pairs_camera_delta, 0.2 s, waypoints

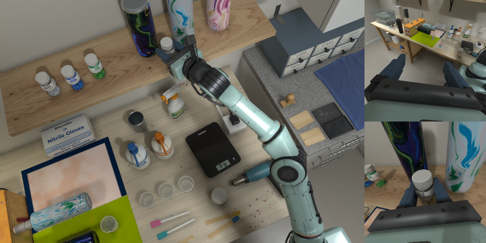R -48 -221 913, -59 -55 60, 77 -61 20, 41. L 289 784 528, -71 -32 62, 64 -66 39, 94. Camera 1290, -7 -41 -91

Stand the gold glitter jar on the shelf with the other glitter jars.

R: position x=-7 y=-4 z=+6 rotation rx=+0.1 ry=-0.1 rz=+0.0 grip=-4 | L: position x=+0 y=+0 z=+0 rotation rx=+0.0 ry=+0.1 rz=+0.0
